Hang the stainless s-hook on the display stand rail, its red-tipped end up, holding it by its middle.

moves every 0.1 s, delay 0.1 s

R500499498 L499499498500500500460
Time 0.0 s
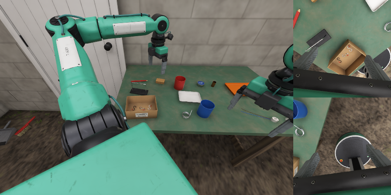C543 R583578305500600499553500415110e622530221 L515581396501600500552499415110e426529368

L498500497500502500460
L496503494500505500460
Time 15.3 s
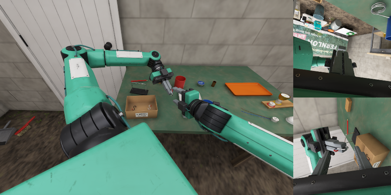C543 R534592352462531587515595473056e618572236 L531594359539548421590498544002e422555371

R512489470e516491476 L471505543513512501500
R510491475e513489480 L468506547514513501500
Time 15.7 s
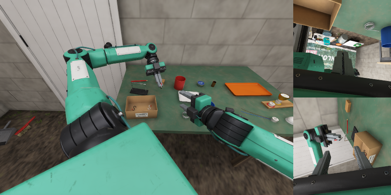C543 R539588341462531587515595473056e625569226 L519597379526562426596492527002e424559372

L476504535509511502500
L480503529508510502500e515518506
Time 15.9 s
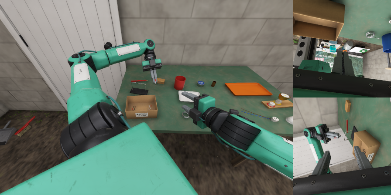C543 R540587338462531587515595473056e626568224 L512598389518569430598492517002e426565373

L483502525507509502500e514508506
R499499498 L488501518505507502500e510498505
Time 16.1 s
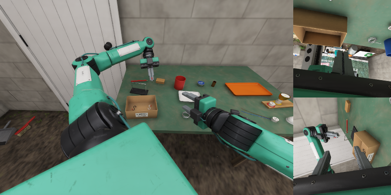C543 R540587338462531587515595473056e626568224 L508599395513573433599492510002e429568374

L491500511504505501500e506493504
L493499509503504501500e504492503
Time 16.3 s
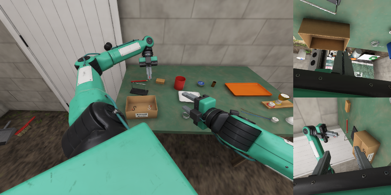C543 R540587338462531587515595473056e626568224 L505600400508575435600493504002e430568375

L493500508502503501500e505491503
L493500508502503500500
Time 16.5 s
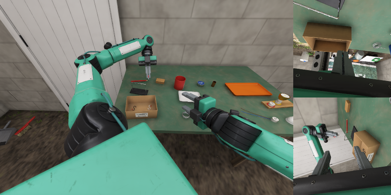C543 R540587338462531587515595473056e626568224 L504600402506577436600493501002e431566376

L493500508502503500500
L494500508502503501500
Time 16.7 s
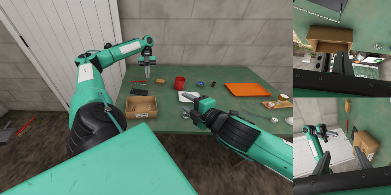C543 R540588338462531587515595473056e626569224 L502601404504578437600494499002e431565376

L494499509502503501500
L494499508502503501500
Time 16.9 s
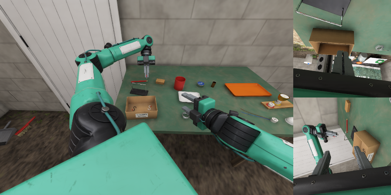C543 R540588338462531587515595473056e626569224 L501601406502578438600494496002e432564376

L493500508502503501500
L488503515503506501500
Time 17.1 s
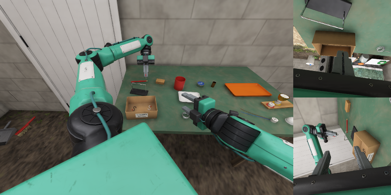C543 R540588338462531587515595473056e626569224 L500601409501579439600495494002e433562377

Re501499501 L482507523505509502500e512480504
L480509527506510503500e516481505
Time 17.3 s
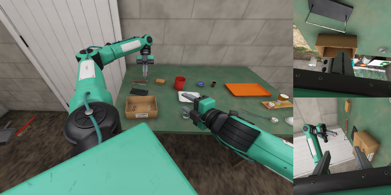C543 R540588338462531587515595473056e626569224 L498602412498580440599496490002e434560377

L479518525506509503500
L483527517504507502500
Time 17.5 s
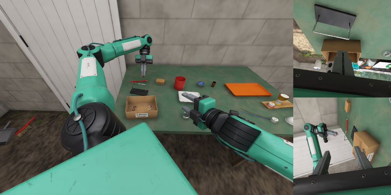C543 R540587338462531587515595473056e626568224 L494604417493582443599497483002e437556378

L490528506502504501500
L496519500
